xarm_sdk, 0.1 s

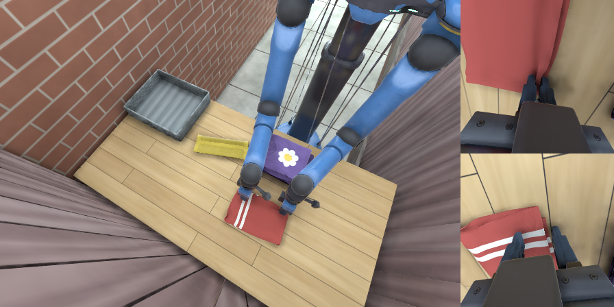R 593 -99 29, 7 0 -100, -100 -1 -7, 47. L 581 77 18, 27 0 -96, -96 0 -27, 9. Base. Camera 821 -20 977, -35 -23 -91, -50 87 -3
right.set_servo_cartesian([593.3, -99.1, 28.7, -175.9, -0.1, -89.6])
right.set_gripper_position(427)
left.set_servo_cartesian([581.1, 77.1, 18.1, -164.5, 0.3, -89.9])
left.set_gripper_position(83)
base.move(0.0, 0.0, 0.0)

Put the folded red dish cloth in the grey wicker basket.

right.set_servo_cartesian([596.7, -98.0, 30.3, -176.9, -0.1, -89.6])
right.set_gripper_position(497)
left.set_servo_cartesian([581.3, 77.1, 17.2, -164.6, 0.3, -89.9])
left.set_gripper_position(42)
base.move(-0.1, 0.1, 0.0)
